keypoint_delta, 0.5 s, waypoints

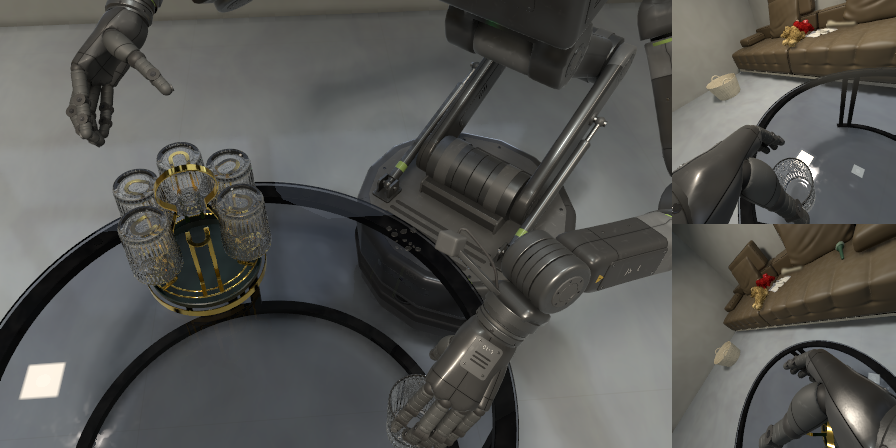R -258 459 575, 49 33 -81, -86 33 -38, 95, tips 15 -8 124, 21 102 126, 4 102 125, -12 103 122, -27 98 106. L 109 695 317, -30 94 16, 47 0 88, 96, tips 15 9 124, 21 -102 125, 4 -103 125, -13 -103 122, -28 -102 103. Camera 835, 0 76 65, 100 0 0

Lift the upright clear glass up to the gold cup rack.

R500500500496502498504498501t500499500i501500500m500500500r500500500l499503498 L501539501t500499501i500500500m500501500r500501500
